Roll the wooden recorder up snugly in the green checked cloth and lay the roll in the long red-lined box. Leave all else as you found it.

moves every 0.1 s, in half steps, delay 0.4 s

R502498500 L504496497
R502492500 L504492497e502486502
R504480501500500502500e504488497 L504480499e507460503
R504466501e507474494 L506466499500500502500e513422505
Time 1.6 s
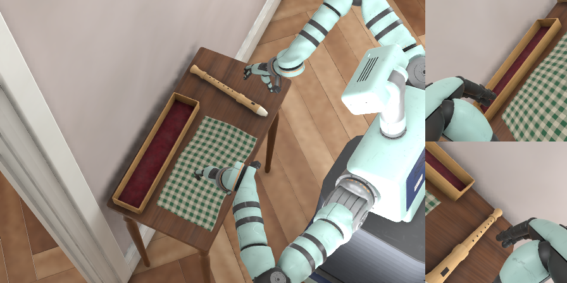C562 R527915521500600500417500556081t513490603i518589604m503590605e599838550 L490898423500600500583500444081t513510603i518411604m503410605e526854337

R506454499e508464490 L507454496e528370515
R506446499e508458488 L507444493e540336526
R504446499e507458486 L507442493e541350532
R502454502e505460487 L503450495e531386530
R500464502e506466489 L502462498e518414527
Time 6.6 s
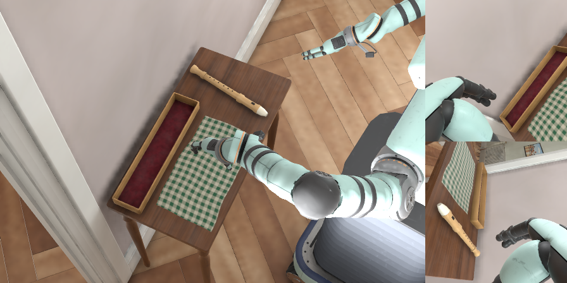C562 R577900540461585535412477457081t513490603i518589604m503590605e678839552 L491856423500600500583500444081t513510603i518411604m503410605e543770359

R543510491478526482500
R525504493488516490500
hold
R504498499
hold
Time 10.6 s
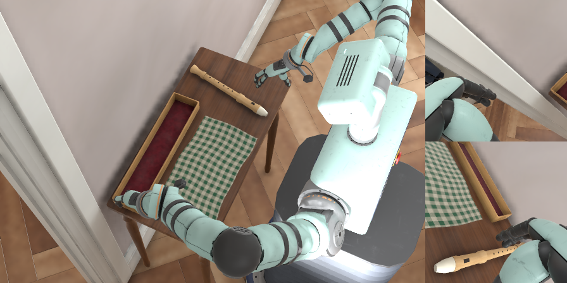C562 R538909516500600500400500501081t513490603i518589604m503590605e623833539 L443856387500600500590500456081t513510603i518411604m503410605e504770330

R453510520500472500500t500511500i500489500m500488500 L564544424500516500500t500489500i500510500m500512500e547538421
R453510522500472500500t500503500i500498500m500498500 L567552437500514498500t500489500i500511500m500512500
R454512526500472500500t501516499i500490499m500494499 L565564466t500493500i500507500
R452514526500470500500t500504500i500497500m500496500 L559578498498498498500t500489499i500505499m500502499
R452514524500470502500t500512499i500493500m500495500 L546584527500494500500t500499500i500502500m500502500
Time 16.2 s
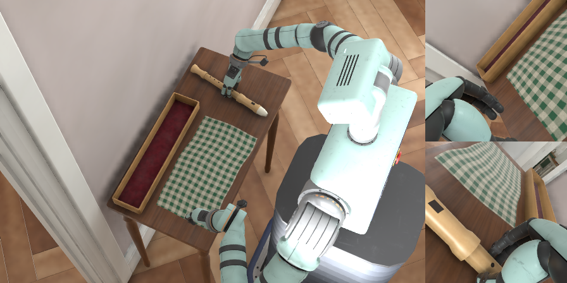C562 R505943531500600500439500421019t513523605i518554606m504555605e575863528 L480924402498600501590503456035t512485604i518437606m504437606e509871317

R498450492500510500500
R496434482500522500500e536456537
R492438461500532500500
R486454440500536500500
R483474426498538500500
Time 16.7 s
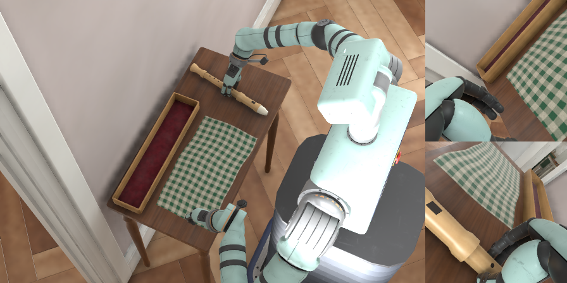C562 R505940531500600500438500421019t513523605i518554606m504555605e577862529 L480924402498600501590503456035t512485604i518437606m504437606e509872317

R479490419498538500500
R479496417498538500500
R481498416498536500500
R481498416498536500500
R479498417500538500500
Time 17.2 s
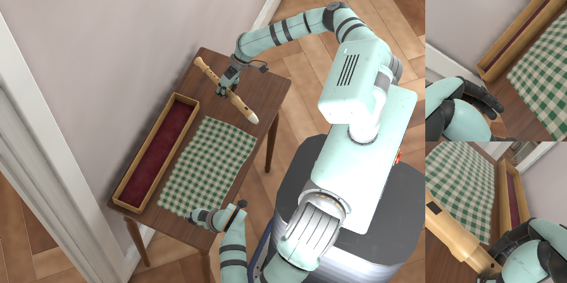C562 R502928521501600501421501439019t513523605i518554606m504555605e584851537 L481923402498600501590503456035t512485604i518437606m504437606e509872317

R477496419502540502500
R478496421500540502500
R478498421500538502500
R480500420502538500500
R479500419502540500500
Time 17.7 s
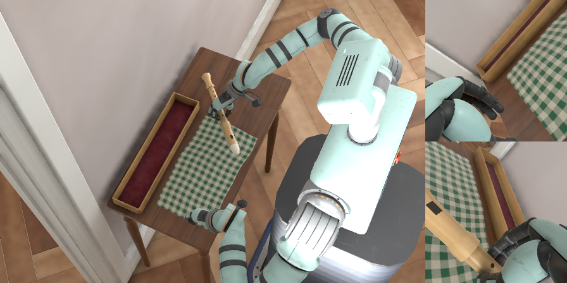C562 R496929498501600499405501470019t513523605i518554606m504555605e579858533 L480924402498600501590503456035t512485604i518437606m504437606e509872317

R479500419502540500500
R482506420502538500500
R482514424500536500500
R486530440500534500500
R491544457502528500500e480518433
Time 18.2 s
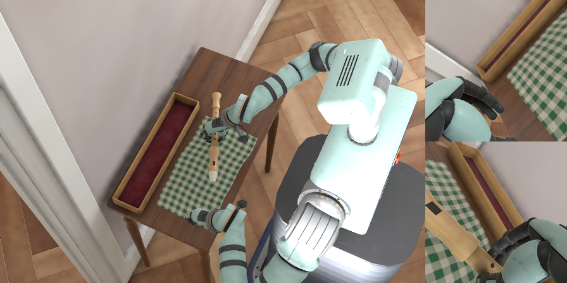C562 R489929474500600499401501510019t512523605i518554606m504555605e573876515 L480924402498600501590503456035t512485604i518437606m504437606e509872317

R497546476502516500500
R502540491
R504530499
R504518501
R502506502
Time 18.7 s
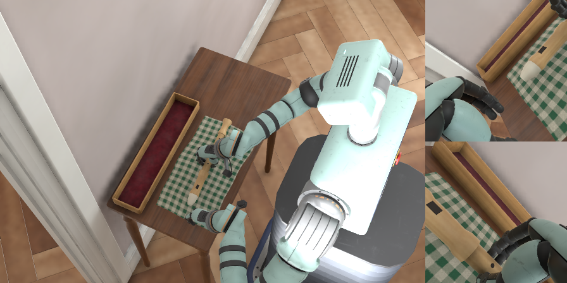C562 R484935456500600499409501541019t513523605i518554606m504555605e565886492 L480924402498600502590503456035t512485604i518437606m504437606e509872317

hold
hold
Rt502509498i500493498 L502498502
Rt501503500i500498500m500499500 L505502503
R502494502t500499500i500501500m500501500 L506506507
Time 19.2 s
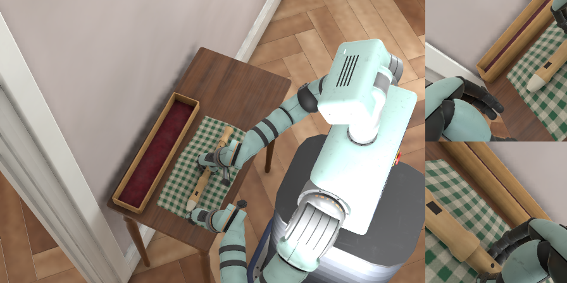C562 R484943455500600500410500543019t513523605i518554606m504555605e565887489 L480924402498600502590503456035t512485604i518437606m504437606e509872317

R502490502t500499500i500501500m500502500 L506508511
R502476502t500498500i500502500m500502500 L509512514
R507460505t500498500i500502500m500503500 L509516514
R529452523t500495500i500507500m500506500 L509518516
R556456544t500500499i500502500m500501500e551504549 L509518516
R573478557500500502500t500496499i500506499m500505500e568502562 L511518516500498500500
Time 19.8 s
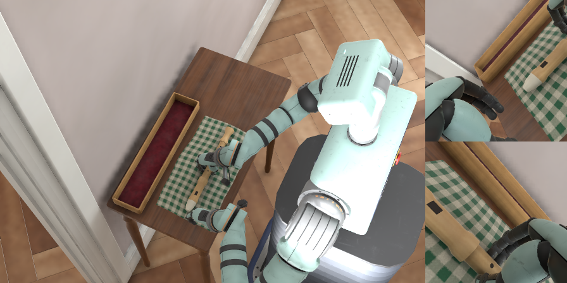C562 R484942455500600500410500543022t513521605i518555606m504556605e565887489 L481925403498600501590503456035t512485604i518437606m504437606e509873318

R581500565m500503500e578498562 L509516516
R585510568e584492560 L509516516
R583512567502500502500i500501500e584484560 L509516514
R580512563e581476555 L506516511
R575510558e573472548 L506512511
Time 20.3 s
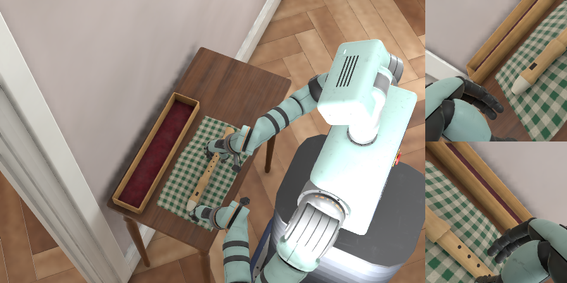C562 R494933463499600500410500543029t513519604i518560606m503560605e575888498 L483931407498600502590503457035t512485604i518437606m504437606e511878322

R556506544 L504506507
R536504527 L503502504
R517500513 L502500502
hold
hold
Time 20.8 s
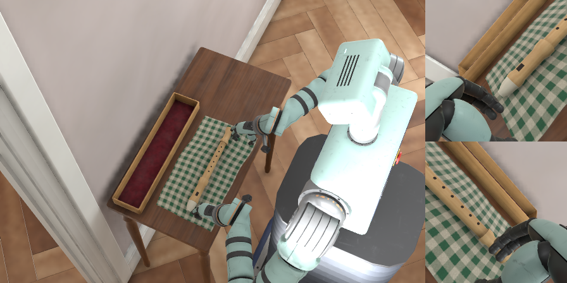C562 R514936479498600500410498543035t512515604i518563605m503563605e598883514 L485936411498600501590503457035t512485604i518437606m504437606e512881326

hold
R500510498 L502510498
R498524500500500502500 L502524498
R498530500 L500530500e499504506
R500530498 L500530500e498502509
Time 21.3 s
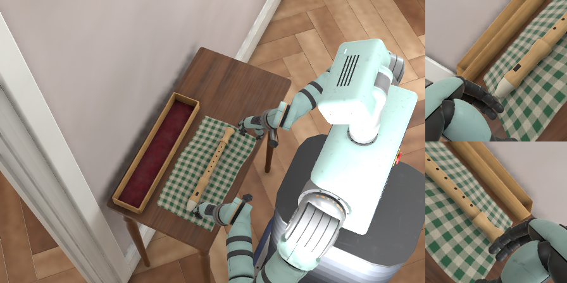C562 R520937484498600500410498543035t512515604i518563605m503563605e602881517 L485937412498600501590503457035t512485604i518437606m504437606e513882327

R500524498 L500522498e501502506
R502514500 L502512498e501502504
L502504500
R502500500 L502500500
hold
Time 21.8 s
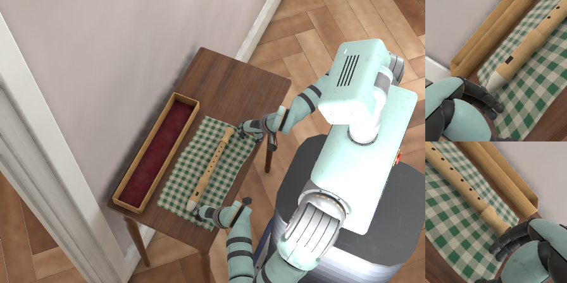C562 R519943484498600501410498543035t512515604i518563605m503563605e602882515 L485943412498600501590503457035t512485604i518437606m504437606e513882328

Rt500499501
Rt500502501i500498500m500498500 Lt501498501i500502500m500502500
R502502500t500503500m500499500 Lt501496500i500504499m500502499
R502504500t501508499i500495499m500497499 L502504500t501492499i500507499m500503499
Rt501512498i499493499m500496499 L500504500t501498500i500500499m500501500
Rt501509498i500495499 Lt501498500i500499500
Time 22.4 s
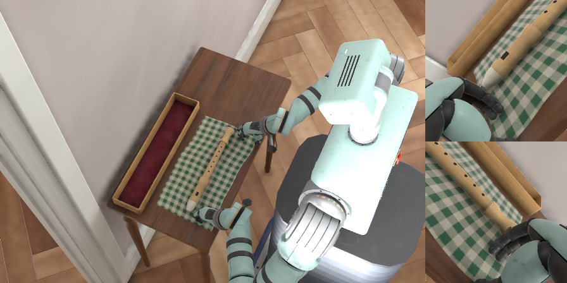C562 R519945484498600501410498543035t512516604i518563605m503563605e601883515 L485945412498600501590502457035t512484604i518437606m504437606e513883329

Rt501510498i500496499m500497499 Lt501494499i500502500m500501500
Rt501507499i500497500m500497500 Lt502490498i500506499m500503499
Rt500495502i500504501m500501501 Lt502488498i500507499m500503499
Rt499492502 Lm500503499
R500502500t499490502i500505501 Lt501493499i500503500
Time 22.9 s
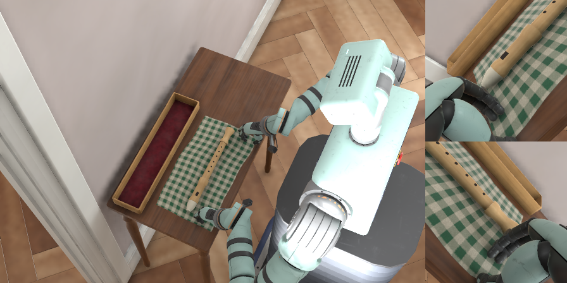C562 R520945484498600500410498543021t513524603i518556604m503559604e601883514 L485945412498600501590502457030t512483604i518441605m504439605e513883329

Rt499489502m500502501 Lt500498500i500501500m500502500
Rt499494502i500499501m500499501 Lt500498500i500501500
Rt500500501i500499500m500499500 Lt500497500i500502500m500502501
Rt500505499i500495499m500498499 Lt500498500i500501500m500502500
Rt500508498i500493498m500496499 Lt500500501
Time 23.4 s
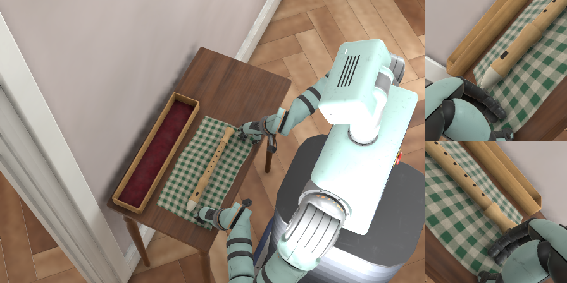C562 R519945484498600501410498543021t513525603i518558605m504558605e601883514 L485946412498600501590502457015t513473603i518448604m504443604e513883329

Rt500505499i500496499m500498500 Li500499501
Rt501507498i500497499m500498499 Lt500498500i500502500m500502500
Rt501506499i500498500m500498500
Lt500495499i500504499m500503500
Ri500498500m500498500 Lt500494499i500504499m500503500
R502502500t500503499i500497499m500498500 Lt501494498
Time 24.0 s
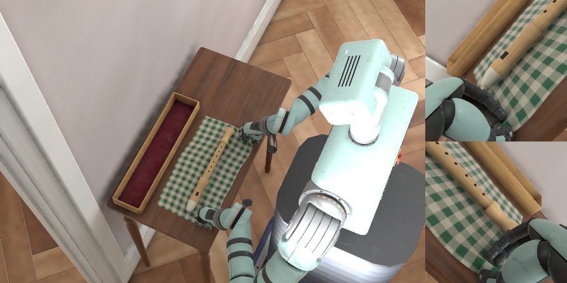C562 R520946484498600500410498543013t513528603i518553604m504555604e601883514 L485946412498600502590503457011t513471603i518449604m504445604e513883329

Rm500498500 Lt500495499i500503500m500502500
Ri500498500m500498500 Lm500502500
Li500503499
Rt500501500 Lt500495499m500502500
Ri500499500m500499500 Li500504499m500502500
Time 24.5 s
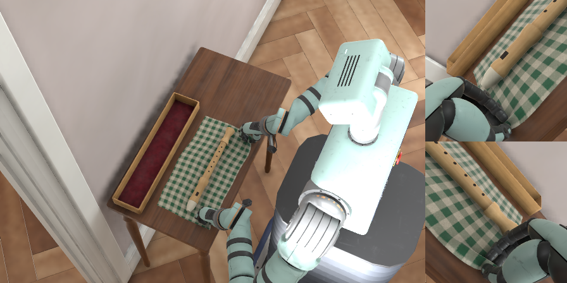C562 R519946484497600501410497543005t514534602i518550604m504553604e601883514 L485946412498600502590503457003t513467602i518453604m504449604e513883329

Rt500502500
Lt500495498i499504499m500502500
R502500500i500498500 Li499505499
R502498500m500499501 L502498498
R502496500t500502499m500498500 L502496498t501494498
R502494498t500503499 L502494498i500505498m500501500
R505494497i500497499m500498500 L505494497
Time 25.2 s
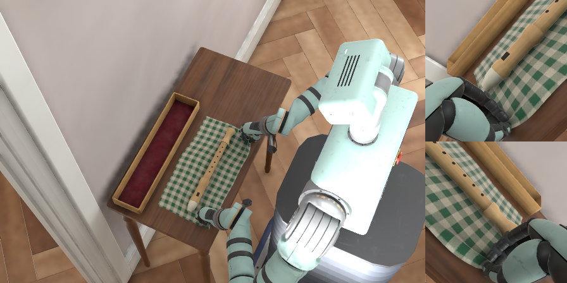C562 R519946484497600501410497543001t514536602i518548603m504551604e601883514 L485946412498600502590503457000t513466603i518454604m504453604e513883329

R511496496 L509496496t501494498
R517496492 L517496492
R522496489t500504499 L522496489
R526496489e515498501 L526496487
R530496486 L528494486
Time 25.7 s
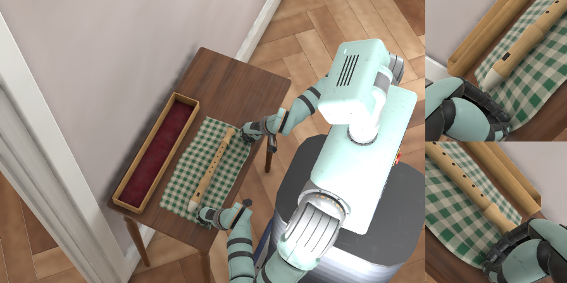C562 R519945484498600501410498543000t514536602i518548604m504549604e602883514 L485945411498600502590503457000t513465603i518455605m504454604e513883328

R530494486m500498499 L530496486
R528494486 L530496486
R522496489i499496499 L524496489e510498490
R515498493m500499500 L515496493e503498495
R507498496 Le502500500
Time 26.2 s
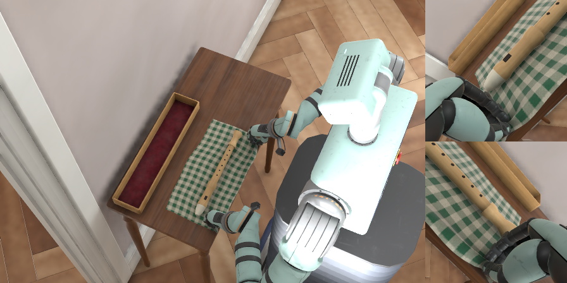C562 R525945481498600501410497543000t514537602i518548604m504549604e606883514 L491945409498600501590503457000t513465603i518455605m504454604e517883325

hold
L502498500
hold
R502496500t500505499 L502496500
R498490500 L498490502
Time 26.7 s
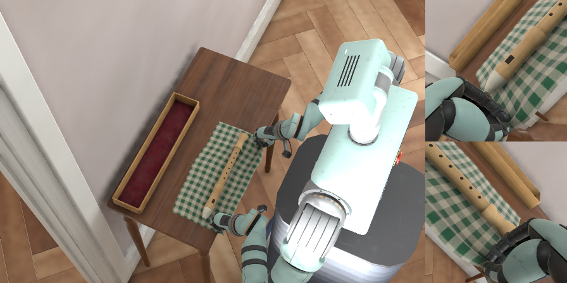C562 R530944479498600501410497543000t514536602i517548604m504548604e610883513 L496944406498600501590503457000t513465603i518455605m504454604e520883323

R493482504m500498500 L493482504
R485472507i500495498m500498499 L485472507
R480466510t500505498 L480466510
R474468511i500494498m500498499e476492513 L472468512
R470474514 L468474515
R467482517 L465482517e471494518
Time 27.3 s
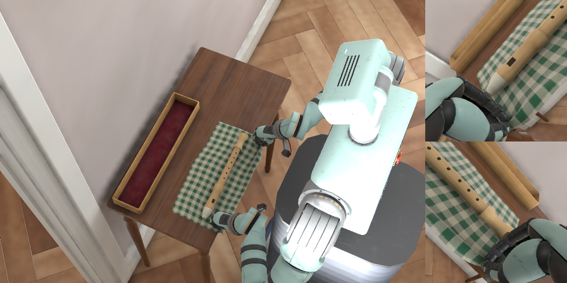C562 R529943479498600501410498543000t513537603i517548605m504548605e610883513 L495943407498600501590503457000t513465603i518455605m504454604e519883323

R465490517 L463490518e469496521
R463496518 L461496518e474496522
R465502517 L463500518e478498521
R466504515 L466502515e480498520
R472502514 L470504514e483498518
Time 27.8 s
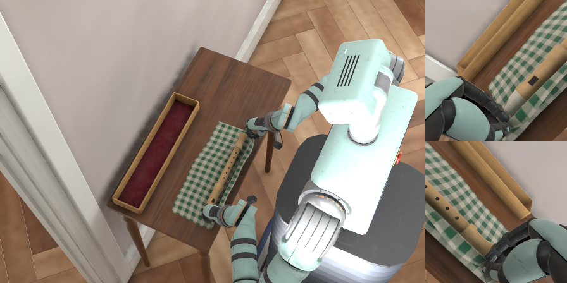C562 R522936483498600501410498543000t513537603i517548605m504547604e604881516 L487936411498600501590502457000t513465603i518455605m504454604e514882326

R480500510 L480502510500500502500e487498515
R487500507 L489500504
Rt500501499i500497499m500501500 L494498501t500498499i499502499m500499500
R498498500t500495501i500501500m500502501 L496496501t500503501i500498500m500497501
R496498501t499488502i500506501m500507501 L496498503t500510502i500491501m500492501
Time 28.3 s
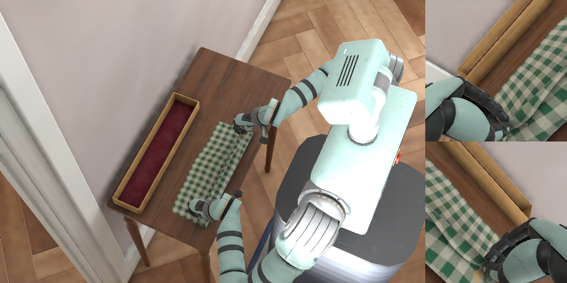C562 R512937488498600501410498543000t513537603i518548605m503547604e596880517 L477937415498600501590502457000t513465603i518455605m504454604e508881331

R493498504t499491502i500504501m500504501 L495498503t500508502i500494501m500495501
R487498507t500490501i500506501m500506500 L487498507t500509501i500492500m500494500
R482498510t500497500i500502500m500502500 L482498510t500503500i500498500m500498500
R480494510t500495500i500504500m500504500 L480492510t500505500i500496500m500496500
R481484508t500498500i500502500m500501500 L480484510t500502500i500498500m500498500
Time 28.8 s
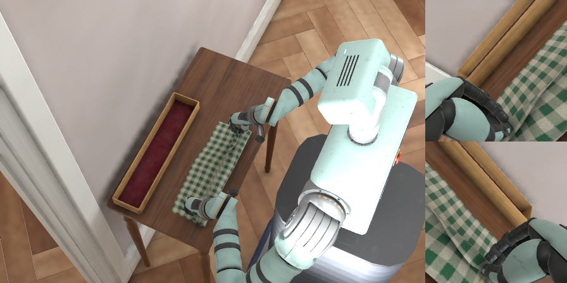C562 R510937489498600501410498543005t513532604i518549605m503550605e594880517 L475937416497600501590503457004t513468604i518452605m504451605e506881333

R491468498500500508500t500493500i500507500m500506500 L495470507507500505500t500507500i500493500m500493500
R507458482500500518500t500490500i500510500m500510500 L519458504515498511500t500510500i500490500m500490500
R531474453499502525500e544516485 L558474504519498514500
R550496426498504529500e558530464 L589496506524498516500e565530479
R558506415498504531500e565538450 L604506507526496517500e580534480
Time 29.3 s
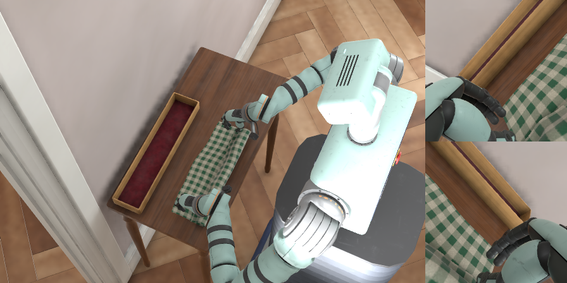C562 R504936491498600501410498543020t513523605i518556605m503556605e591879518 L469936419497600501590503457020t513477604i518444605m504444605e504880335

R556508415498502529500 L602510508524496518500e582532483
R544508434499502527500 L579508506522498516500e567522488
R528506458499502523500 L552504506519500512500
R514502479498500513500 L527502503511500506500
hold
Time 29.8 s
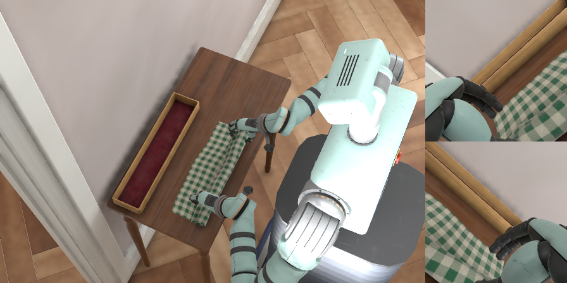C562 R511932480478598500413481545039t512514605i518565605m503565605e603885511 L482932421486598517590520460039t513486604i518435605m504435605e517885330

R502500500
hold
hold
L502498500t513495501i501491500m500496501
Lt535477494i502472496m500483502
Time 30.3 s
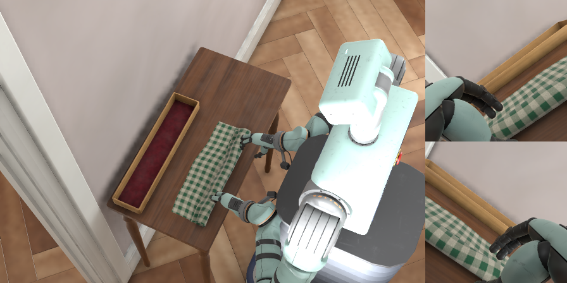C562 R518933467461592499418466546040t512513605i518565605m503566605e611888505 L497933423476592531587535466040t513487604i518434605m504434605e528888328

Lt544458481i504455484m500463498
Lt531445467i503460480m500449485
Lt504446462i502477485m500460484
Lt489463473i501490492m500478487
Lt487480486i501493493m500491492
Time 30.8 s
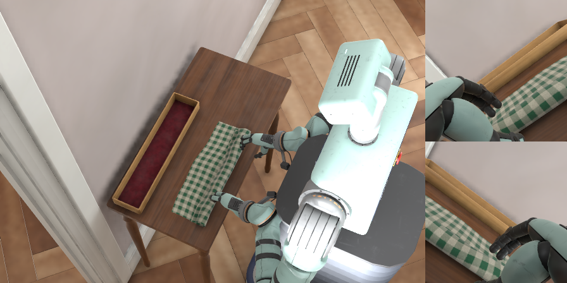C562 R519933467461592499418466546040t512513605i518565605m503566605e611888505 L497933423476592531587535466042t527481605i519424605m504429606e528888328

Lt493493496m500494493
Ri500501500 Lt495498500
Rt513505500i501509500m500504501 Lm500497497
Rt535524494i502527496m500517502
Rt544542481i503540488m500537498
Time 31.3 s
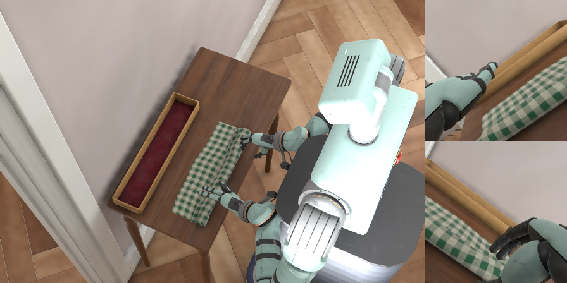C562 R519933467461592499418466546040t512513605i518565605m503566605e611888505 L497933423476592531587534466024t553417564i522383586m503377592e528888328

Rt531555467i504543478m500549487
Rt505554462i503527482m500540483
Rt488537474i502513488
Rt486519487i501505494m500509493
Rt492505498i500503496m500507494
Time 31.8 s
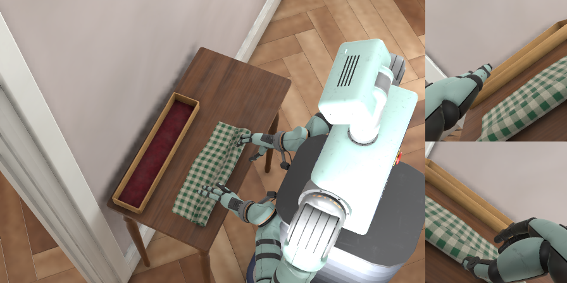C562 R518933467461592499418466546043t546532600i519591602m503584608e611888505 L497933423476592531587534466025t546413563i522380581m503371586e528888328

R502500500t496502499m500505495 L502500500
R504514499i500501499 L504514497
R504532497m501502497 L505532497
R505548497m501502497 L507548496
R507558496 L509556496e504508511
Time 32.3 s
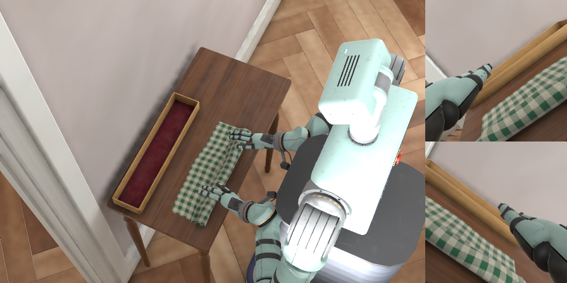C562 R518933467461592499418466546024t549586562i523619582m503626589e611888505 L497933423476592531587534466025t546413563i522380581m503371586e528888328

R507556496m500502497 L509554496e503506514
R505548497 L505546497e505506513
R504532497 L504534497e504506511
R502520502 L502520500e502504508
R495512505m499501499 L493508504500500502500e496502509
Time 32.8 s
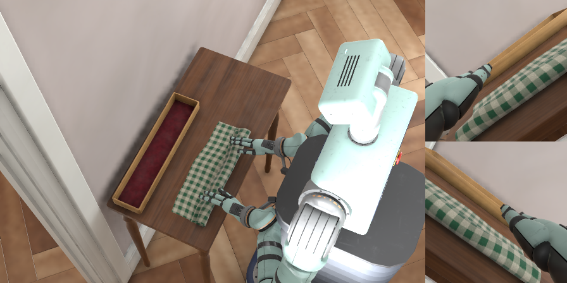C562 R520944467461592499418466546024t547587562i523620581m504627588e611890502 L499944422476592531587535466025t546413563i522380581m503371586e529890329

R483508508500500500500m498500500 L484504509
R472510512m498499501 L472506514500500502500
R463508518500502500500m498499501e466502505 L465504517
R457508521500502502500 L459504521500498502500m500502502
R455510521m498497503 L456504523503498504500
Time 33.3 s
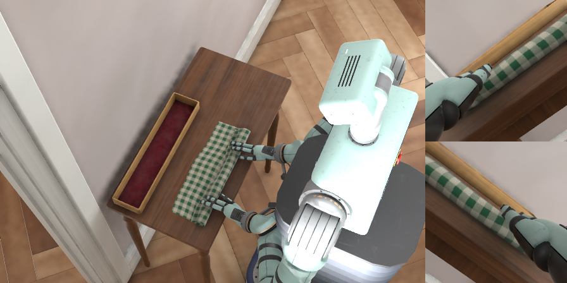C562 R520952467460592500419464546026t547587562i523620581m505631583e609891499 L499952422475591532587536466026t546413563i523379581m504370584e530891332

R453508522498502502500 L454504524503500504500
R453508522498502502500m498497503 L453502522501500504500m500501501e471498528
R453508522500500502500m498496503 L453502522501498504500e470498531
R454506524m499496503 L454500524m500499500
R454504524m500497502 L454498524
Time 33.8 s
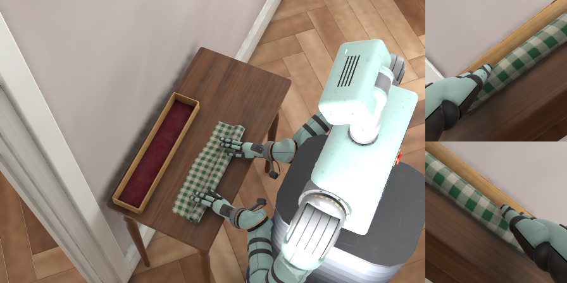C562 R509954471457590502420461546027t547587562i523620581m504633581e601892499 L489954427472590533586538467025t546413563i523379581m504371585e525892338

R453502522t499500502m500499499e456492505 L455500521
R461500518m500501497e462492504 L463498518m500500499
R470496514m501503496e472494502 L472496514m500499498
R489490506t498499502e491496504 L489488506t499500501
R506482499e507498507 L507480496t500500501m500499498
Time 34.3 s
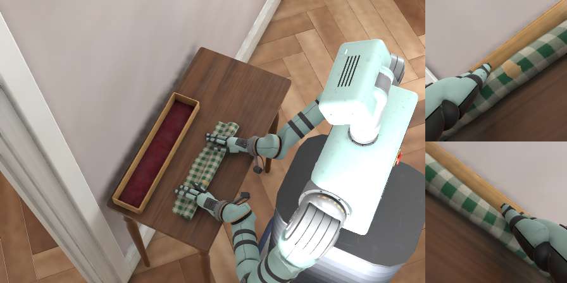C562 R497955478455589502421459546023t548588561i523620581m502626589e591891499 L476954433470589534586541468025t547412562i523379581m504371586e518891346

R525476491t499500501e524500509 L526476487
R541476481t501500500e536502507 L541476479
R554478475497500496500e542500508 L552480473499502496500t500500499
R558480474496498493500e543498510 L558484472496502493500t501500499
R547486478496498493500e534498507 L546490476496502493500t500500499
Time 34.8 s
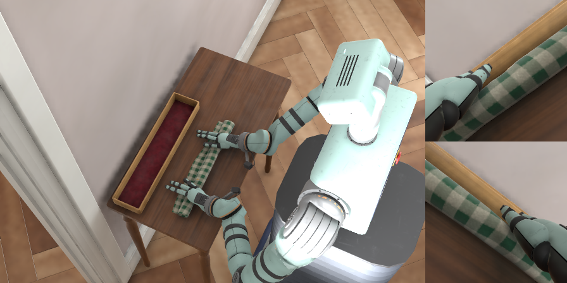C562 R491954480456590502421460546024t546587563i523620581m503626589e587890501 L470953436470589533586540468024t546413563i523379581m504372587e515890348

R532492485497498495500t500500499 L531494483497502495500
R517496494 L516496491
R505496497
hold
hold
